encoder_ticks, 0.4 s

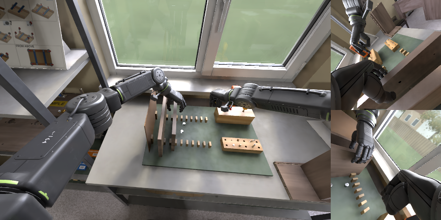R joints 98 46 -122 92 64 -19 39, 623 -182 915, 17 10 -98, 85 49 20, 0, tips 18 37 67, 14 40 105, 5 37 63, -9 34 55, -19 32 50. L joints 75 8 -84 42 112 -64 -68, 612 -11 880, 0 0 -100, 2 100 0, 40, tips 13 -13 104, 17 -66 106, 3 -66 105, -10 -66 103, -23 -68 92. Torso joints 721. Base. Head 4 47. Camera 135 4 1390, 68 5 -73, 7 -100 0
3161,2572,663,3090,2771,1836,2491,0,18,37,67,14,40,105,5,37,63,-9,34,55,-19,32,50,2906,2141,1091,2529,3318,1324,1279,40,13,-13,104,17,-66,106,3,-66,105,-10,-66,103,-23,-68,92,721,0,0,2048,2093,2582

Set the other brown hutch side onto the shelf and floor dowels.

3160,2572,663,3090,2771,1836,2491,0,18,38,68,14,41,104,6,36,63,-9,33,56,-19,32,50,2876,2113,1100,2470,3312,1333,1234,40,13,-13,105,18,-66,106,3,-66,105,-10,-66,102,-23,-68,92,721,0,0,2048,2093,2582
